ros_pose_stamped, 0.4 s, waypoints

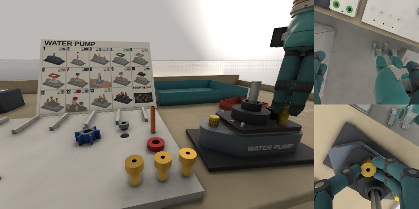R 281 -373 111, -1 0 -100, -26 96 0, 16, tips 0 -16 144, 12 16 146, -12 18 146. L 344 275 398, 0 0 -100, 0 -100 0, 126, tips 0 75 145, 12 -74 147, -12 -74 147. Base. Head -29 18. Camera 190 -45 188, 83 -45 -31, -48 -88 0
right_pose: {position: {x: 0.2813, y: -0.3726, z: 0.1106}, orientation: {x: 0.133, y: -0.991, z: 0.000, w: 0.005}}
right_gripper: {position: 0.0165}
right_thumb: {thumb_x: 0.0000, thumb_y: -0.0165, thumb_z: 0.1443}
right_index: {index_x: 0.0115, index_y: 0.0163, index_z: 0.1458}
right_middle: {middle_x: -0.0115, middle_y: 0.0179, middle_z: 0.1464}
left_pose: {position: {x: 0.3436, y: 0.2754, z: 0.3979}, orientation: {x: 1.000, y: 0.001, z: 0.000, w: 0.000}}
left_gripper: {position: 0.1261}
left_thumb: {thumb_x: 0.0000, thumb_y: 0.0751, thumb_z: 0.1454}
left_index: {index_x: 0.0115, index_y: -0.0741, index_z: 0.1465}
left_middle: {middle_x: -0.0115, middle_y: -0.0741, middle_z: 0.1465}
base: {forward: 0.0000, left: 0.0000, turn_left: 0.000}
head: {pan: -0.499, tilt: 0.319}

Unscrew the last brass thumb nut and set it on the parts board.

right_pose: {position: {x: 0.2828, y: -0.3712, z: 0.1115}, orientation: {x: 0.574, y: -0.819, z: -0.002, w: 0.005}}
right_gripper: {position: 0.0009}
right_thumb: {thumb_x: 0.0000, thumb_y: -0.0024, thumb_z: 0.1387}
right_index: {index_x: 0.0115, index_y: 0.0060, index_z: 0.1422}
right_middle: {middle_x: -0.0115, middle_y: 0.0055, middle_z: 0.1417}
left_pose: {position: {x: 0.3437, y: 0.2754, z: 0.3977}, orientation: {x: 1.000, y: 0.001, z: 0.000, w: 0.000}}
base: {forward: -0.0001, left: 0.0000, turn_left: 0.000}
head: {pan: -0.496, tilt: 0.317}
